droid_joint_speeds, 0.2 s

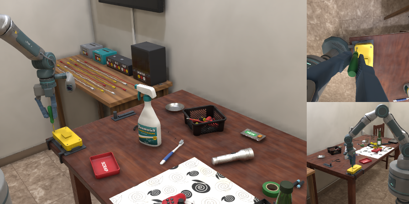R joints 18 30 106 -4 50 145, 505 -168 124, -12 -2 -99, 34 -94 -2, 17. Torso joints 109. Base. Camera -770 -752 780, 90 9 -42, 8 -100 -5

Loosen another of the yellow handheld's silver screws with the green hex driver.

[-0.11, -0.06, 0.12, -0.26, -0.21, -1.88, 0.99, 0.000, 0.000, 0.000, 0.00]
